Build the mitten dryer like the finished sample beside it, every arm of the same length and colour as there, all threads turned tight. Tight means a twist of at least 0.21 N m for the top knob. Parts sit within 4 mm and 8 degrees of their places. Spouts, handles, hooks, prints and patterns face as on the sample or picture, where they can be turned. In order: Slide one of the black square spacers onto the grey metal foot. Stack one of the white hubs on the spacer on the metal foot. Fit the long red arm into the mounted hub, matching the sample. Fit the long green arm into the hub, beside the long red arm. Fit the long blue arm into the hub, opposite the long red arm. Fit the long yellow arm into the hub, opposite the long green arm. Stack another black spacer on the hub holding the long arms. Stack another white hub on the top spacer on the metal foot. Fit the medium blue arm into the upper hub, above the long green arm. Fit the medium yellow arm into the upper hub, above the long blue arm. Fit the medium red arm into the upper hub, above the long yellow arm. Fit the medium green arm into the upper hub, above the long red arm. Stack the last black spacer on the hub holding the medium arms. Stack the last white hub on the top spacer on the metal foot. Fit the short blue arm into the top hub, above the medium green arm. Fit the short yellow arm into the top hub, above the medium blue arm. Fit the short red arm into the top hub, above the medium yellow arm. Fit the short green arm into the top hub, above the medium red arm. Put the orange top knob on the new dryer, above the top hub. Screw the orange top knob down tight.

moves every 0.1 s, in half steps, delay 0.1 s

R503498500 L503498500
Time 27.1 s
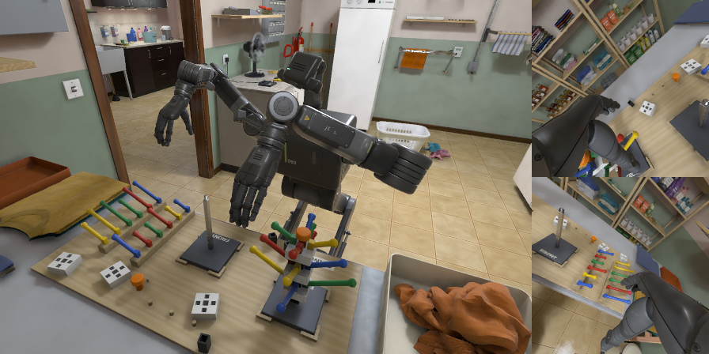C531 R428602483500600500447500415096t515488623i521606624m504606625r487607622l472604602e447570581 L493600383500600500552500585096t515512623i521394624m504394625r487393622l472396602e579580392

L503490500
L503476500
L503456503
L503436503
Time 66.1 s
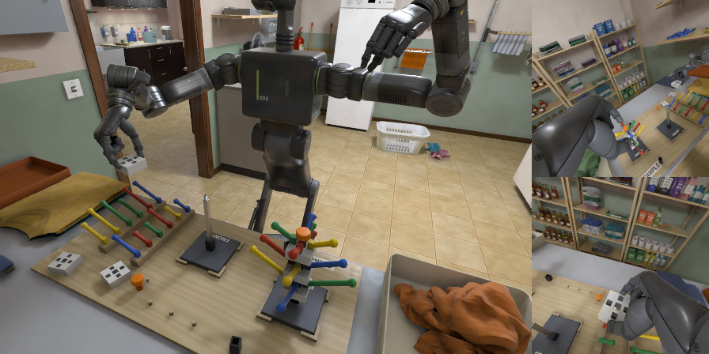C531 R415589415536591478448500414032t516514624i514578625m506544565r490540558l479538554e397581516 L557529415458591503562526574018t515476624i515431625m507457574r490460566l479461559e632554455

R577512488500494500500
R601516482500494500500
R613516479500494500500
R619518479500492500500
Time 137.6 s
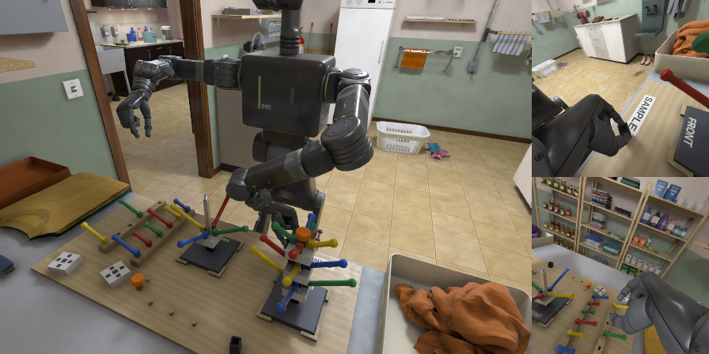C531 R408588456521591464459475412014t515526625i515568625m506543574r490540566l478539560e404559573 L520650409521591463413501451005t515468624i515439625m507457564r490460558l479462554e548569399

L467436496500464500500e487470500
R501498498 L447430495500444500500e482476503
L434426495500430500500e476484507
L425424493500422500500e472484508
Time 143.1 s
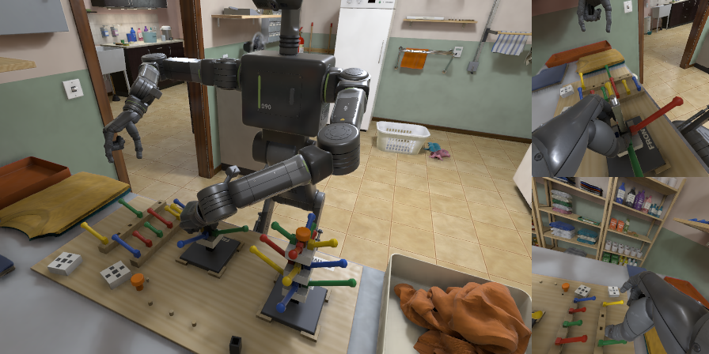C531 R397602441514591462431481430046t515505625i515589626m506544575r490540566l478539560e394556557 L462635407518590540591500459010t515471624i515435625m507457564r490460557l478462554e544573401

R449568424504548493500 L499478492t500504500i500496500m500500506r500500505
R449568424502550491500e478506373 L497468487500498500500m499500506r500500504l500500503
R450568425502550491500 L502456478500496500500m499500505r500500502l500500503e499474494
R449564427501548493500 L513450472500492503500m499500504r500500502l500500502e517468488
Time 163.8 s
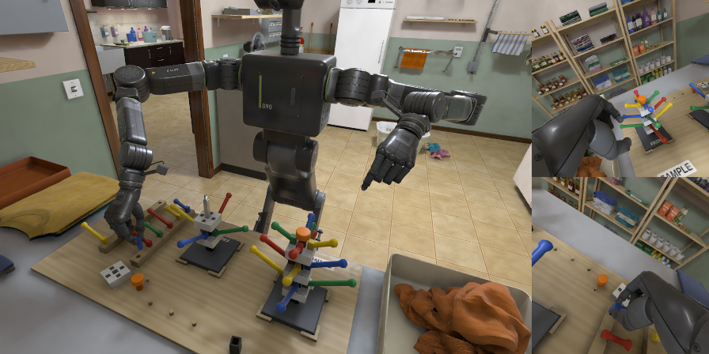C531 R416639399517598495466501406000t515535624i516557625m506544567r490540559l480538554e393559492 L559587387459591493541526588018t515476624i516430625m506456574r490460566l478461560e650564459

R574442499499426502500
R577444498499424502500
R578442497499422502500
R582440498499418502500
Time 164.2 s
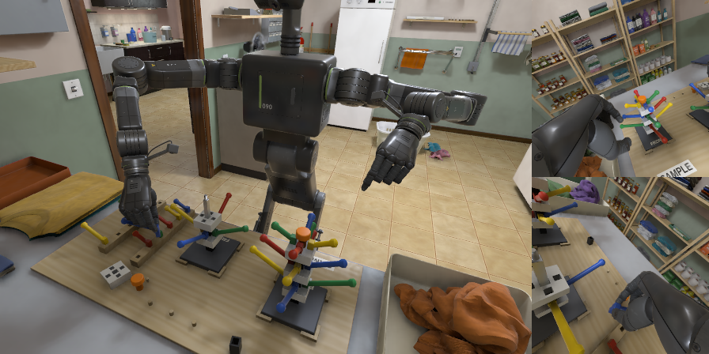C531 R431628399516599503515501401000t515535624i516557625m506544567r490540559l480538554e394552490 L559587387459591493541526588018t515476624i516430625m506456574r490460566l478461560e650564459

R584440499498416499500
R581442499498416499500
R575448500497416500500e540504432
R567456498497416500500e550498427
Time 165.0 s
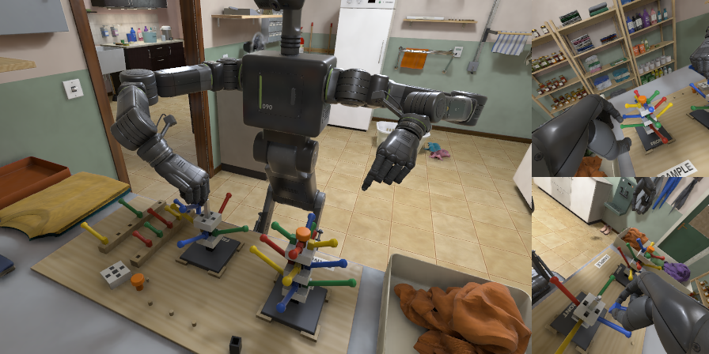C531 R460609398503599514597500477000t515535624i516557625m506544567r490540559l480538554e410557466 L559587387459591493541526588018t515476624i516430625m506456574r490460566l478461560e650565459

R527506504500416500500e587500432
R526506509500416500500
R524508515499416502500
R520506519499418502500
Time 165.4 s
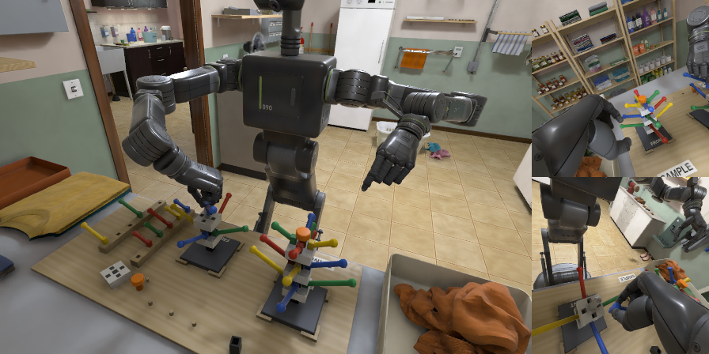C531 R466610398496599513593499536000t515535624i516557625m506544567r490540559l480538554e427558453 L559588387459591493541526588018t515476624i516430625m506456574r490460566l478461560e650565459

R517510524500422500500e560498472
R508514525500434500500e537494487
R501518524500446500500
R493522521500464500500
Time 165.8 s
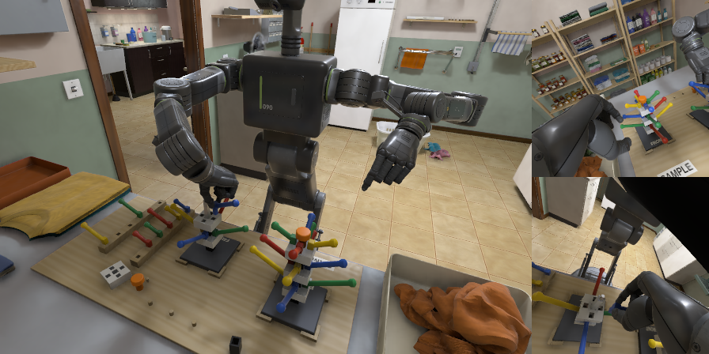C531 R470612402490599509561500579000t515535624i516557625m506544567r490540559l480538554e439558447 L559587387459591493541526588018t515476624i516430625m506456574r490460566l478461560e650564459

R489524517500482500500
R487518510
R489510507
R493504505
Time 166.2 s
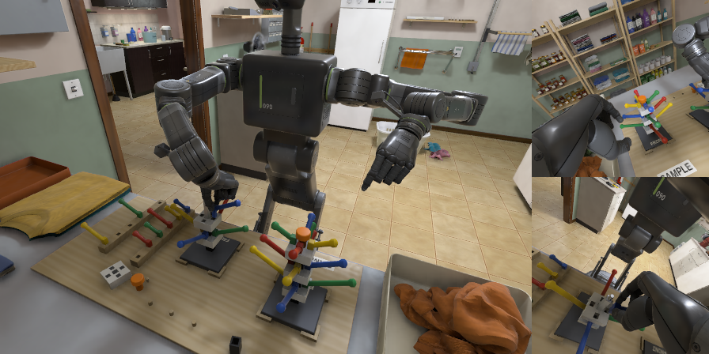C531 R468617405488599507547500588000t515535624i516557625m506544567r490540559l480538554e438560448 L559588387459591493541526588018t515476624i516430625m506456574r490460566l478461560e650564459

hold
R499500502
hold
hold
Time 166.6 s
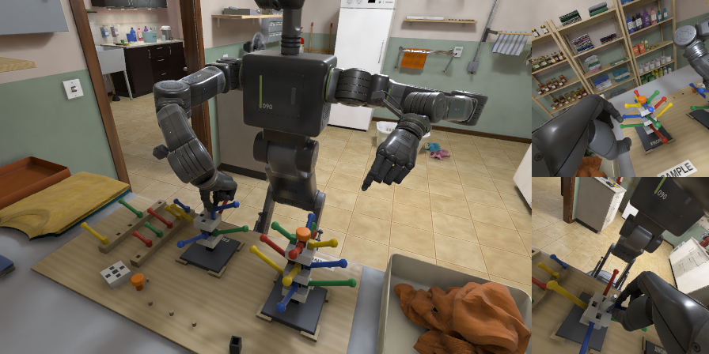C531 R467618405488599507547500588000t515535624i516557625m506544567r490540559l480538554e437560448 L559587387459591493541526588018t515476624i516430625m506456574r490460566l478461560e650564459

hold
R499500504500500503500
R498504506502502504500
R499506504
R497506503
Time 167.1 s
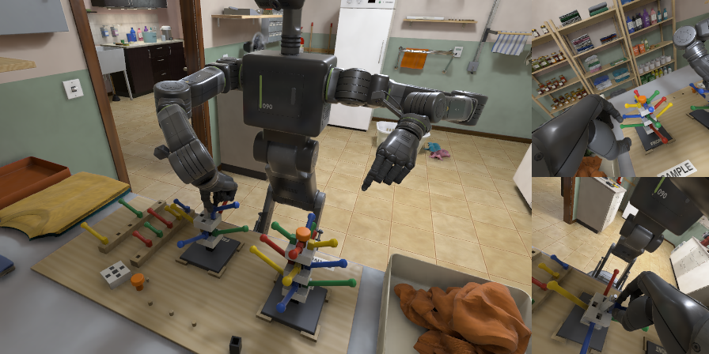C531 R467618405487599507548500588000t515535624i516557625m506544567r490540559l480538554e438560448 L559587387459591493541526588018t515476624i516430625m506456574r490460566l478461560e650564459

R499508502
R499510502
R499510502
R497512503
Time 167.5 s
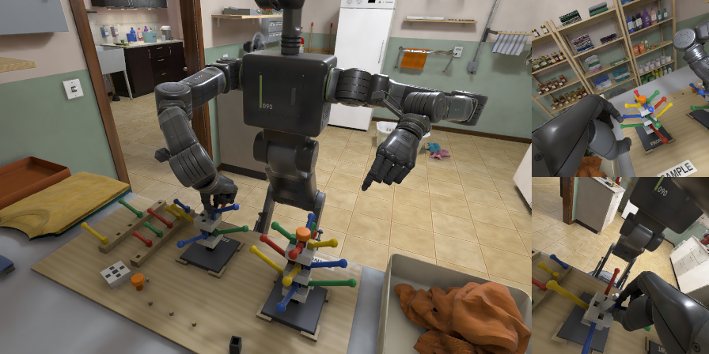C531 R467620405486599508548500588000t515536624i516557625m506544567r490540559l480538554e438562448 L559587387459591493541526588018t515476624i516430625m506456574r490460566l478461560e650564459

R497514503
R499514502
R499516502
R499518502
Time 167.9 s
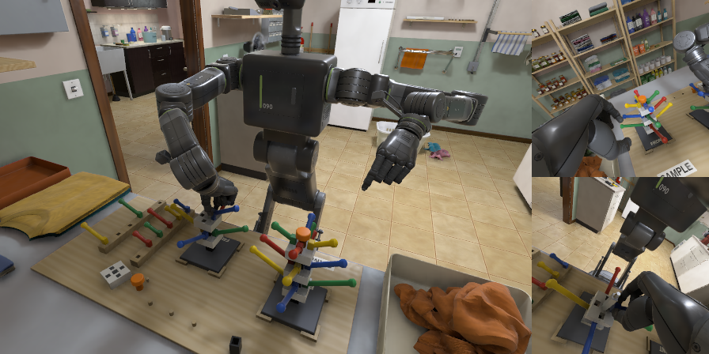C531 R467622405486599508548500588000t515536624i516557625m506544567r490540559l480538554e438562448 L559587387459591493541526588018t515476624i516430625m506456574r490460566l478461560e650564459

R497518503
R497518503
R497518503
R499518502
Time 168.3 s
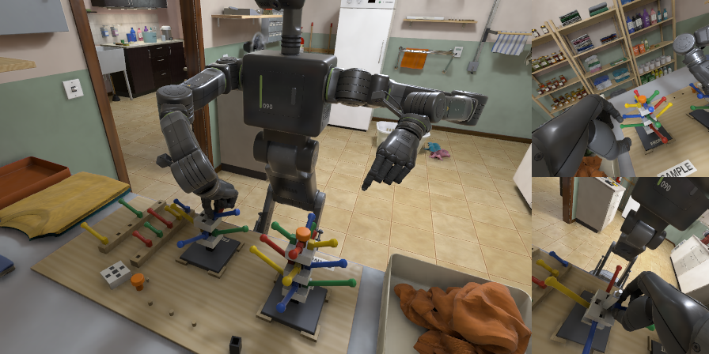C531 R467624405486599508548500588000t515536624i516557625m506544567r490540559l480538554e439564448 L559587387459591493541526588018t515476624i516430625m506456574r490460566l478461560e650564459

R497498503
hold
hold
hold
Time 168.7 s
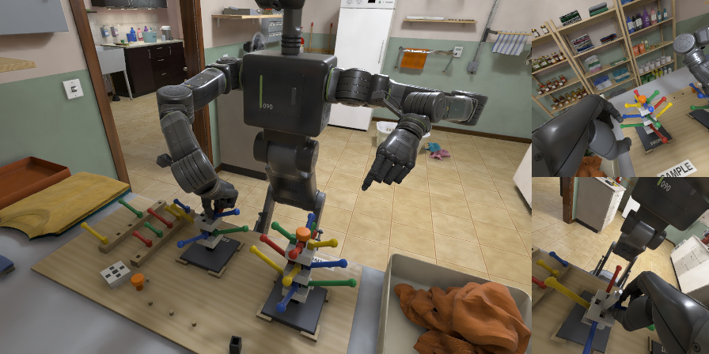C531 R467624406486599508548500588000t515536624i516557625m506544567r490540559l480538554e439564448 L559588387459591493541526588018t515476624i516430625m506456574r490460566l478461560e650564459

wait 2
Rt503526489i505474488l499500500
Rt501506498i501494498l500500501
Rt500499500i500501500l501500500
Rt500499500i500501500l501500500
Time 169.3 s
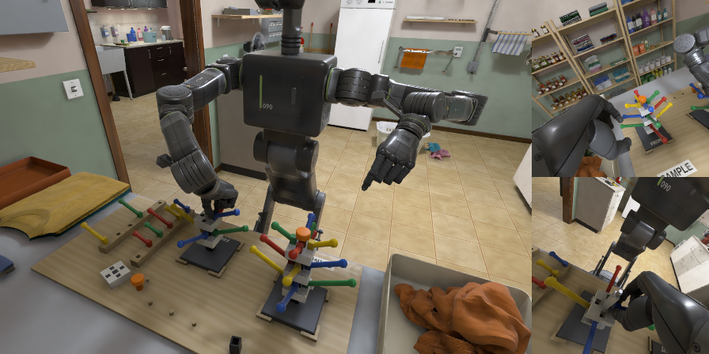C531 R467624406486599508548500588001t515535624i516558626m506544567r490540559l479538554e439564448 L559587387459591493541526588018t515476624i516430625m506456574r490460566l478461560e650564459

Rt500498500i500501500
R499498502t500498500i499502500
R499494502t500494500i499506500m500500502r500500502l500500501
R499488502t500492500i499510499r500500504l500500502
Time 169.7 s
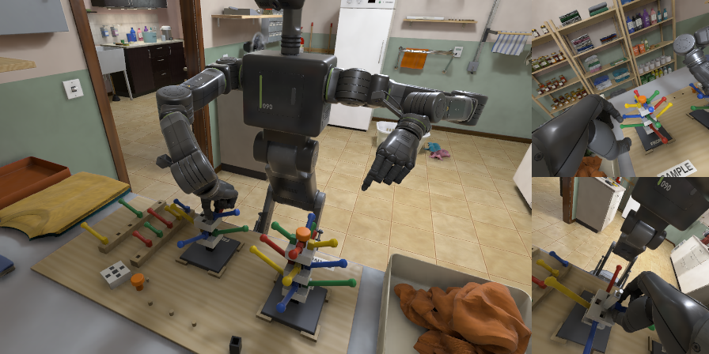C531 R467624406486599508548500588005t514532624i516560626m506544567r490540559l479538554e439564448 L559587387459591493541526588018t515476624i516430625m506456574r490460566l478461560e650564459

R503478500t501494500i500507499m500500502l500501504
R507468498498502499500i500504500m500500502r500500504
R511460493500510500500m500500502l500501503
R508458491500520500500m500500502
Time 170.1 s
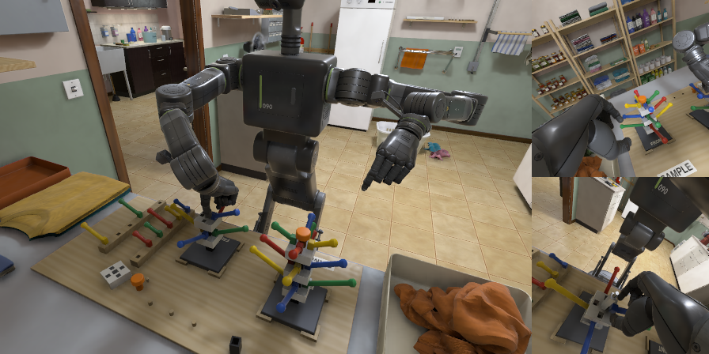C531 R468620405487599508549500587016t515525624i515569625m506544569r490540563l479539558e439562448 L559587387459591493541526588018t515476624i516430625m506456574r490460566l478461560e650564459

R503462484501536498500i500499500m500500502r500500502
R494472479501554498500m500500502
R484482479500570500500m500500502e466494513
R477488481500578500500m500500502e446494525
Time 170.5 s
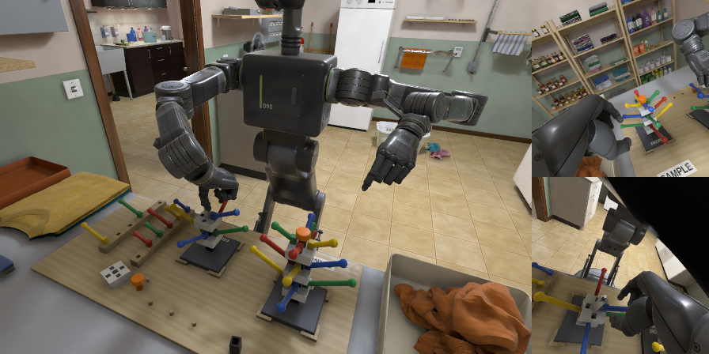C531 R469613402489599511568499573016t515525624i515569626m506543572r491540566l479539559e438560448 L559587387459591493541526588018t515476624i516430625m506456574r490460566l478461560e650564459

R472488484500582500500m500500502e431496536
R470490489498582499500e420500550
R464494496498582499500e412500560
R453500503501582498500
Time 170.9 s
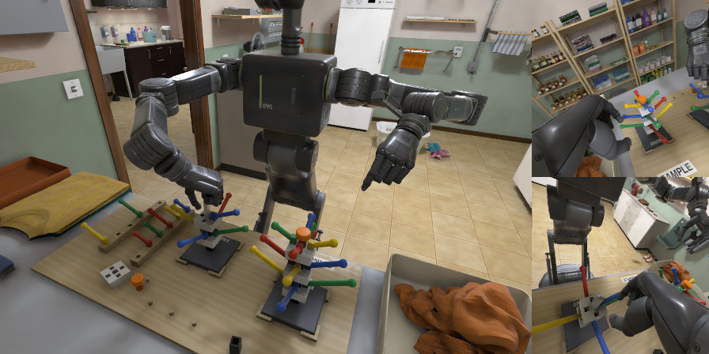C531 R464611398496599515597500525016t515525624i515569626m506543574r491540566l479539559e425559455 L559587387459591493541526588018t515476624i516430625m506456574r490460566l478461560e650564459

R436512509501582498500
R419522513500580500500
R404534519500580500500e421502598
R391540522501580498500
